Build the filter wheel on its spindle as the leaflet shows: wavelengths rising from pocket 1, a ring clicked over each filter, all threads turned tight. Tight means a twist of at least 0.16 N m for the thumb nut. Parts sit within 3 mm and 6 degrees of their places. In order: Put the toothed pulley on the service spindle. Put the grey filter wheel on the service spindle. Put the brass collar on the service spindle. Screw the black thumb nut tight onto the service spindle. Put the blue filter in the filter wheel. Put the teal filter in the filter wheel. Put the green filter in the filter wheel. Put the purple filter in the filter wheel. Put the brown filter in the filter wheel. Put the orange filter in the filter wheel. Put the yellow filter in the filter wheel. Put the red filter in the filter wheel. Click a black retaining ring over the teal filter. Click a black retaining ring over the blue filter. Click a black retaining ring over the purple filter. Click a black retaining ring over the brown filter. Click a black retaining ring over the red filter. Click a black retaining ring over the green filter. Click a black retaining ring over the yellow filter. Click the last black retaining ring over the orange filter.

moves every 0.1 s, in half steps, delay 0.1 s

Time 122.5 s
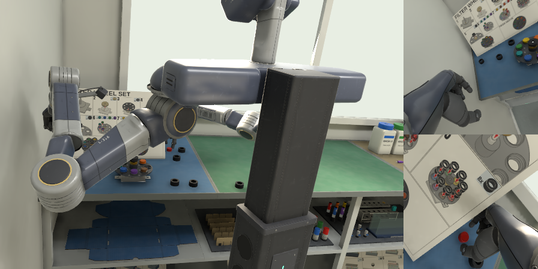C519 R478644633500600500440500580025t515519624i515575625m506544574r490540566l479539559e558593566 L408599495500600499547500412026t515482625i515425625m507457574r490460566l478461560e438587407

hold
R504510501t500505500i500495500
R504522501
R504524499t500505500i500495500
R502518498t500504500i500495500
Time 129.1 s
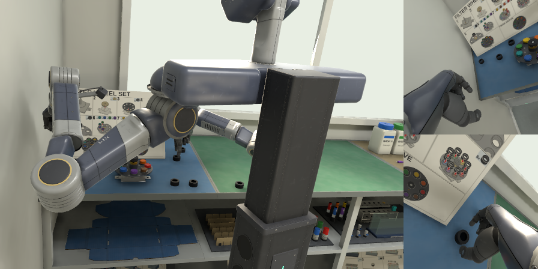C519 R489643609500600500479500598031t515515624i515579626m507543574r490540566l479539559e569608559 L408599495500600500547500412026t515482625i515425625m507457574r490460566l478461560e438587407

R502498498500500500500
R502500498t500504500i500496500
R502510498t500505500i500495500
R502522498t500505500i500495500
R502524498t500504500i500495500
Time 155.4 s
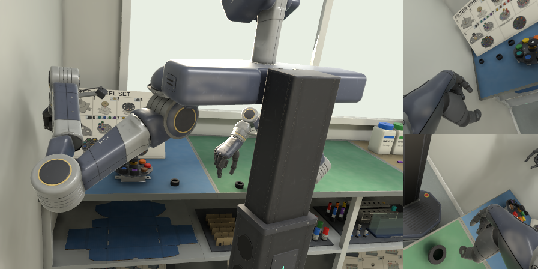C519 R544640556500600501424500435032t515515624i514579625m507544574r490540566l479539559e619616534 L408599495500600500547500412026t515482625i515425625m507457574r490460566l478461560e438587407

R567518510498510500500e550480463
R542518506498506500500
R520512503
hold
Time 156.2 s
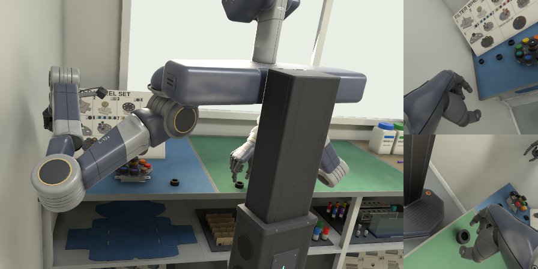C519 R554644558500600500421500439032t515515624i515579625m507544574r490540566l479539559e626614527 L408599495500600500547500412026t515482625i515425625m507457574r490460566l478461560e438587407

R500524500i500495500
R500518500500500500500t500504500i500495500
R500510498t500504500i500495500
Rt500504500i500495500
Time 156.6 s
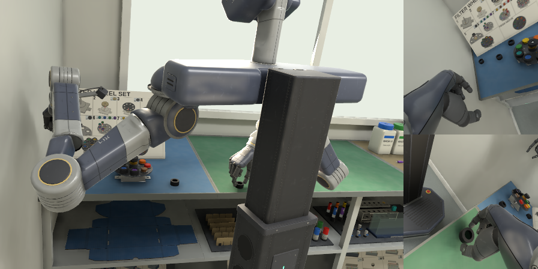C519 R554649558500600500420500439022t516521625i515572625m507544574r490540566l479539559e625615525 L408599495500600500547500412026t515482625i515425625m507457574r490460566l478461560e438587407

Rt500504500i500495500
Rt500504500i500495500
Rt500501500i500498500
R502496500t500506498i501494498m500500499r500500499l500500499
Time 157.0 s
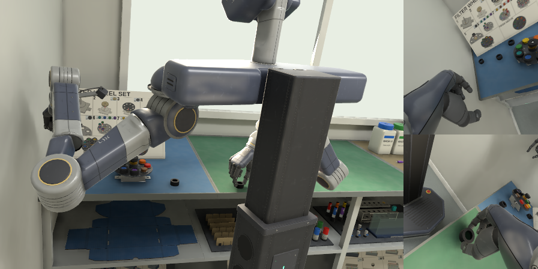C519 R554649558500600500420500440018t516523625i515569626m507544574r490540566l479539559e625615525 L408599495500600500547500412026t515482625i515425625m507457574r490460566l478461560e438587407

R502478500500502500500t500512497i501489497m500500497r500500497l500500497
R494462497500506500500t501515496i502486496
R465460493500522500500t501514497m500500497r500500497l501500497
R431468490500540500500t501514497m500500497r500500497l501501498
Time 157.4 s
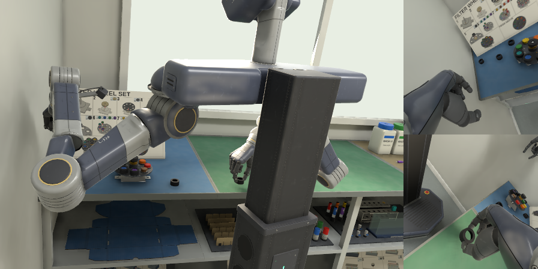C519 R551642558500600500416500446016t515524624i515567625m507544571r490540563l479539556e624615527 L408599495499600499547500412026t515482625i515425625m507457574r490460566l478461560e438587407

R409474488500552500500m500500497l501501498
R397478486500558500500m500500497r500500497l500500498
R393482486502562500500
R393484484502562500500m500500497r500501497l500500498
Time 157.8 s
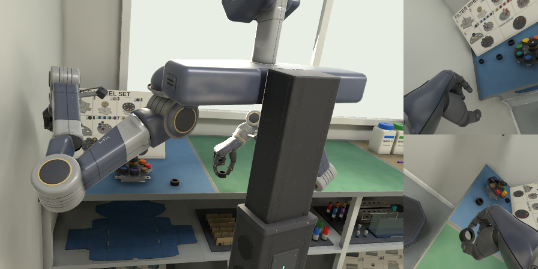C519 R529638555501600500401501485016t515525624i516567625m507544567r490540560l479540554e614621530 L408599495500600499547500412026t515482625i515425625m507457574r490460566l478461560e438587407

R393486484502560502500
R393486486502560502500m500500497r500501498l500501498
R395486486502560500500e415494564
R397488486502560500500t502514497m500501498r500501498l500501499e412468590
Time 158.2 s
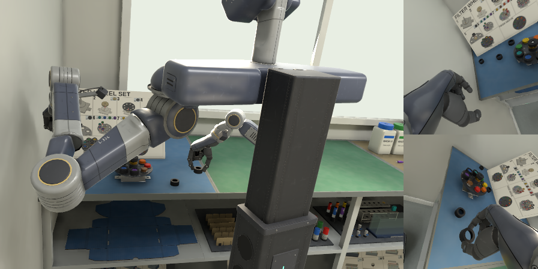C519 R506635552502600499404502529016t515525624i516567625m507544564r490541557l478541552e597622539 L408599495499600500547500412026t515482625i515425625m507457574r490460566l478461560e438587407

R397488488502560502500e396448600
R393486488502562502500e371444580
R391484486502562502500e350452540
R393484484502560502500r499501500e349458506
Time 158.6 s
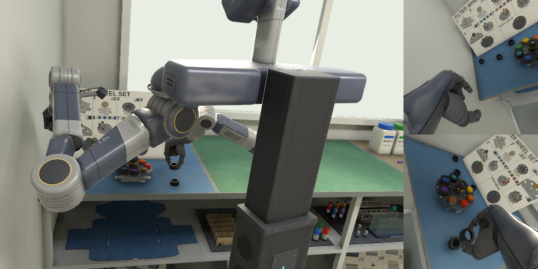C519 R482632549501600499427501568017t516525624i516567625m507545563r490542556l478541551e569612555 L408599495499600499547500412026t515482625i515425625m507457574r490460566l478461560e438587407

R403488485502556502500e365462486
R415492485502548502500e385462474
R441502489500534502500
R469512493500520502500
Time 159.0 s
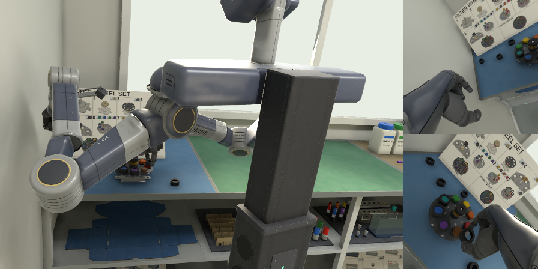C519 R463631547501600499455501589017t516525624i516567625m507545563r490543556l478541551e545604551 L407600494500600500547500412026t515482625i515425625m507457574r490460566l478461560e438587407

R490510499
hold
R502500498
hold
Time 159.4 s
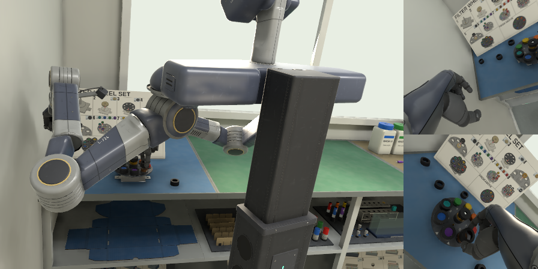C519 R462632547500600500459501591017t516525624i516567625m507545563r490543556l478541551e543604550 L408599495500600499547500412026t515482625i515425625m507457574r490460566l478461560e438587407

R502500498500502500500
R502498498
R502502498t502522494i503478493
R504510499t503534487i505467486m500500501
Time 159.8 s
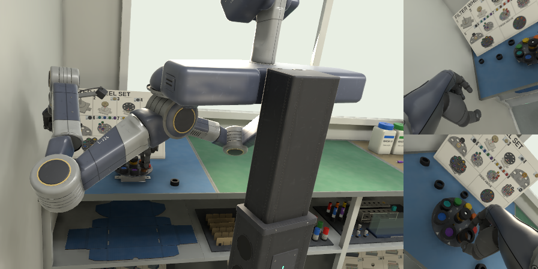C519 R462633546500600500460501591016t516525624i516567625m507545563r490543556l478541551e543604550 L408599495500600500547500412026t515482625i515425625m507457574r490460566l478461560e438587407

R504516499t504536485i506465484
R504518501t504537485i506465484m499500500
R502514500m500500499
R502510500
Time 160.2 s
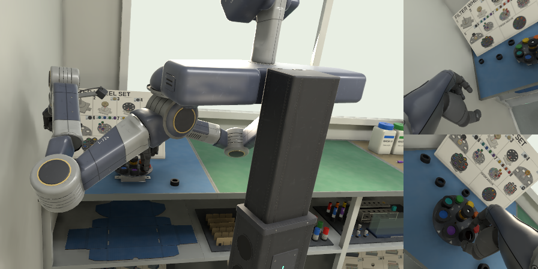C519 R462636546501600499460501591015t516526624i515567625m506545564r490543556l478541551e544605549 L408599495500600500547500412026t515482625i515425625m507457574r490460566l478461560e438587407

R502508498
hold
R502502498
hold
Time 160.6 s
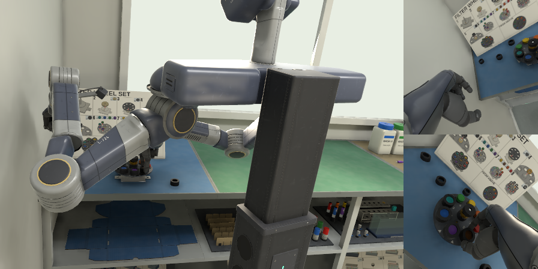C519 R462638546500600500460501591015t516526624i515567625m507545563r490543556l478541551e544606549 L408599495500600500547500412026t515482625i515425625m507457574r490460566l478461560e438587407

hold
R502506498
R502512498
R504518499
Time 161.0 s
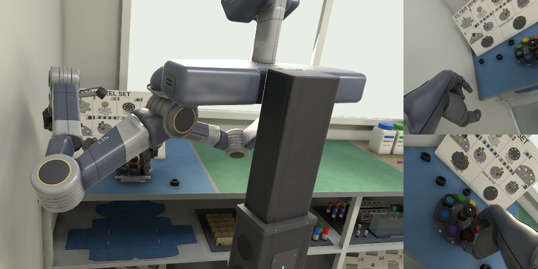C519 R462638546500600500459500591015t516526624i515567625m507545563r490543556l478541551e544606548 L408599495500600500547500412026t515482625i515425625m507457574r490460566l478461560e438587407

R504522501
R504526501
R502526498
hold
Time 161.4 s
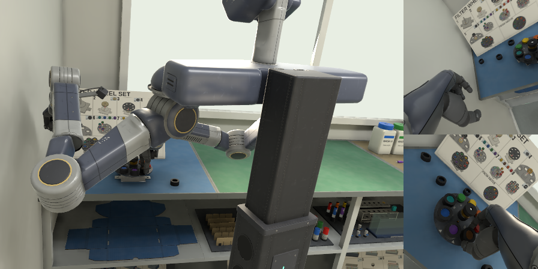C519 R462639546499600500459500591015t516526624i515566625m507545563r490543556l478541551e545607548 L408599494499600500547500412026t515482625i515425625m507457574r490460566l478461560e438587407

hold
R504512499
R504500499
R504494499
R504490499
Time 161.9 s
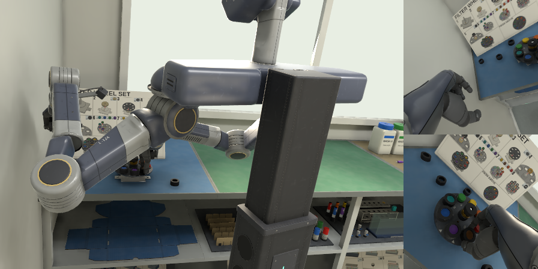C519 R462639546500600500459500591015t516526624i515567625m507545563r490543556l478541551e545607548 L408600495500600500547500412026t515482625i515425625m507457574r490460566l478461560e438587407

hold
hold
hold
hold
Rt502528490i505472489
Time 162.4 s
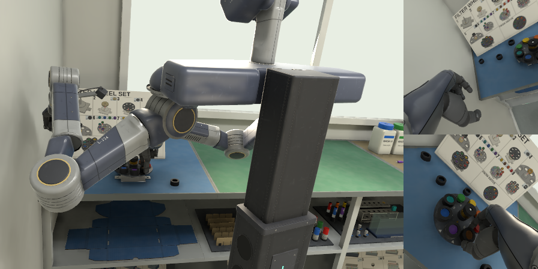C519 R462638546501600500459501591016t516525624i515567625m507545563r490543556l478541551e544607548 L408599495500600500547500412026t515482625i515425625m507457574r490460566l478461560e438587407

R502496498t500510498i501490498
Rt500499500i500501500
R504498499500502500500t500498500i500502500
R504498499t500497500i500503500
R502494500t500496500i500503500
R502476500t500490500i500511500m500499505r500499502l500499501e495486509
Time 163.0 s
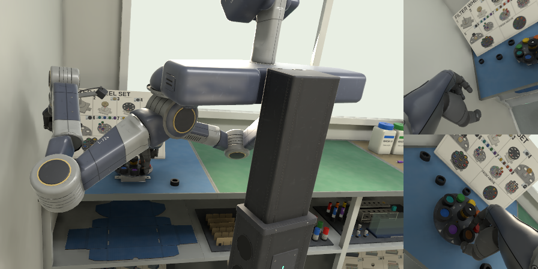C519 R462638546501600500460501592021t516522624i515571625m507545563r490543556l478541551e544606548 L408599495500600500547500412026t515482625i515425625m507457574r490460566l478461560e438587407

R510460500500498500500i500508500m500499506r500498506l501498505
R542464502502496500500t499495500m500500506r500498506l500499504
R576478507500496500500m499500506r500500502l500499503
R602496509500496500500m499499505r500500502l500500502e580536516
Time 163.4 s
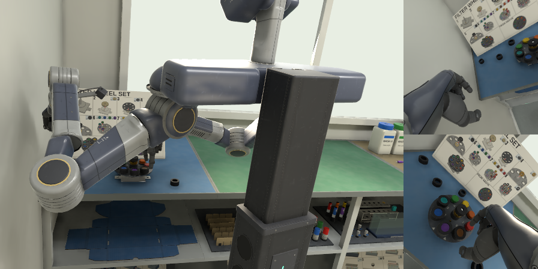C519 R470631547500600500458500591033t515514624i514579625m507544570r490541562l478540556e549607551 L408600495500600500547500412026t515482625i515425625m507457574r490460566l478461560e438587407

R610512511500496500500r500500502e596542508
R594534508500496500500m500500502l501500502e596544492
R568550506500496500500r500500502e584540480
R538552502r500500502l500500502
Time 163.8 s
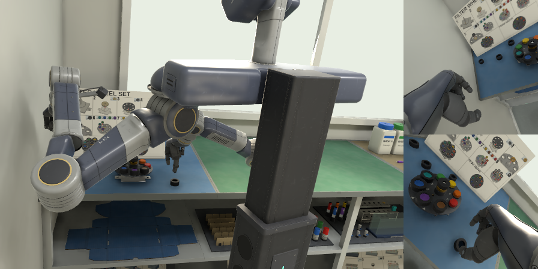C519 R489637549500600500455500589032t515514624i515579625m506544574r490541564l479539558e570616550 L408599495500600500547500412026t515482625i515425625m507457574r490460566l478461560e438587407

R516544498l500500502
R504524499r500500501
R502508500
hold
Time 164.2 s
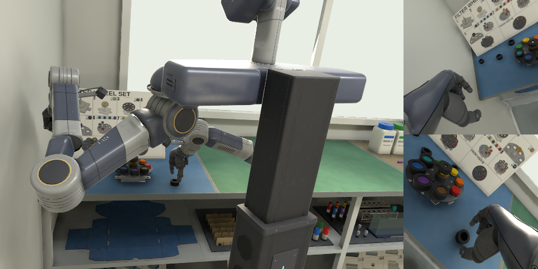C519 R491643549500600500455500589032t515514624i515579625m506544574r490541566l478539560e574619548 L408599495500600500547500412026t515482625i515425625m507457574r490460566l478461560e438587407

hold
R502510498500498500500t500504500i500496500
R502522498t500505500i500495500
R502524498t500505500i500495500
R502520498t500504500i500494500
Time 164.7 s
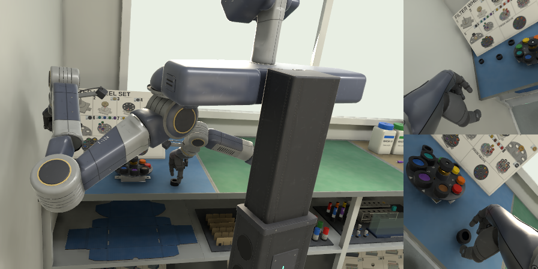C519 R491647549500600500454500589027t515518624i515576625m506544574r490541566l478539560e576620546 L408599495500600500547500412026t515482625i515425625m507457574r490460566l478461560e438587407

Rt500504500i500494500
Rt500504500i500494500
Rt500504500i500494500
Rt500504500i500494500
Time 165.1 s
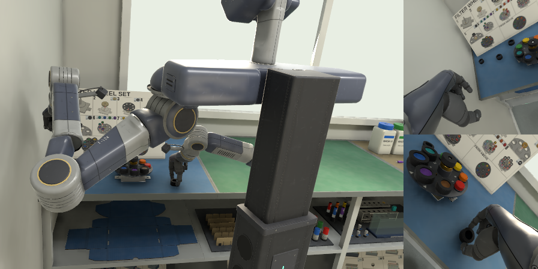C519 R491649549500600500454500589019t515522624i515569626m506544574r490541566l478539560e576621546 L408599495500600500547500412026t515482625i515425625m507457574r490460566l478461560e438587407

Rt500501500i500498500
R504496501t500506499i501493498m500500499l501500499
R502476500500498500500t501512497i502488496m500500497r500500497l501500497
R500454500500492500500t501515496i502486496e487482522
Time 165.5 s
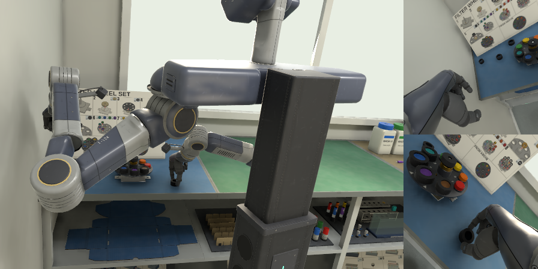C519 R491648549500600500454500589017t515523625i515567625m506544574r490541566l479539559e575620546 L408599495500600500547500412026t515482625i515425625m507457574r490460566l478461560e438587407

R485434504500474500500m500500497r500500497l501500497e482468540
R466426509500454500500t501515496i502486496m500500497r500500497l501500498e480458550
R437440517500442500500m500500497l501500498e472450550
R414460523500438500500m500500497r500500497l500500498e463446545
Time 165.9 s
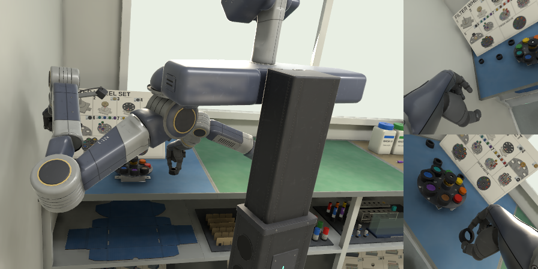C519 R487636550500600500438500579016t515524624i515567625m506544570r490540562l479539556e572614553 L408599495500600500547500412026t515482625i515425625m507457574r490460566l478461560e438587407

R407478524500442502500e460450536
R416490522500448502500m500500497r500501497l500500498
R441506515500462502500
R468516509500478502500t502515497m500500497r500501498l500501498
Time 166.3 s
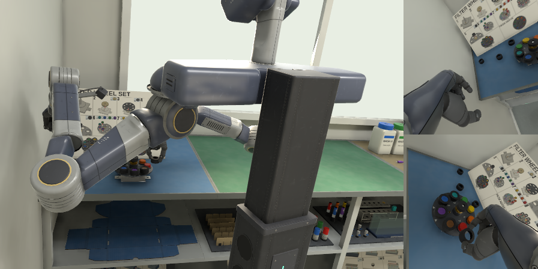C519 R466630556501600500409501542016t515524624i515567625m506544566r490541558l479539553e563602562 L408600495500600500547500412026t515482625i515425625m507457574r490460566l478461560e438587407

R489514504500490502500
hold
R502502500m500501498r500501499l500501499
hold
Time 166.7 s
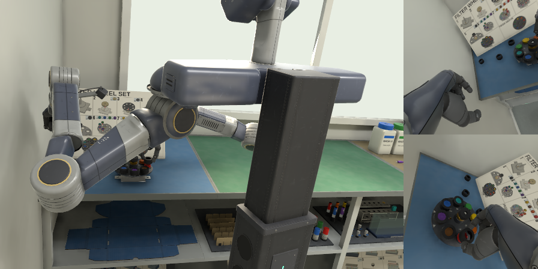C519 R463632556500600500406500535016t515524624i515567625m506544564r490541557l478540552e562602562 L408599495500600500547500412026t515482625i515425625m507457574r490460566l478461560e438587407

Rt502519495i502482495m500501500r500501499
R502508498t503530490i504471489m500500501r500501500l500500501
R502514498t504537485i506465484
R502516500t505537485i502465483l500501500
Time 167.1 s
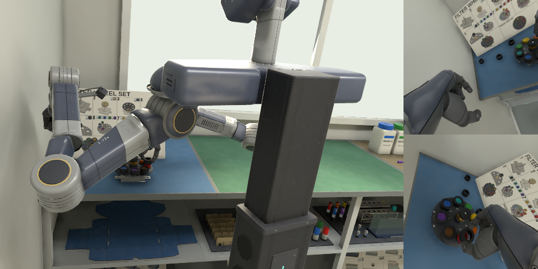C519 R463633556500600500406500535016t515524624i520566626m506545563r490542556l478541551e562603561 L408599495500600500547500412026t515482625i515425625m507457574r490460566l478461560e438587407

R502516500t511536485i496466482
R502512498t514536485i503465483m500500499r499500499
R504508499i506466484
R504504501
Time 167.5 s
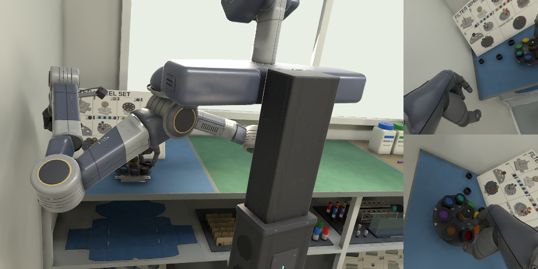C519 R463637556500600500407500536016t518524624i515565625m506545563r490543556l478542551e563605560 L408599495500600500547500412026t515482625i515425625m507457574r490460566l478461560e438587407

R502504498t502537484
hold
R502500498t499537485
hold
